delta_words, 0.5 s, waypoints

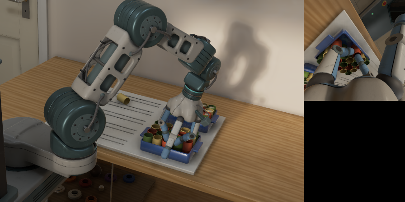R 124 690 1152, -23 97 5, -94 -24 25, 9, tips 0 -14 157, 124 0 138, 0 14 157, -124 0 138. Base. Camera 764, 4 44 90, 100 -9 0

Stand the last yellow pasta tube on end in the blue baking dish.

R left 35 up 36 away 70 tipnear 2 cw 6 tipright 8 open 40t500480501i500500500m500521500r500500500 B500500500
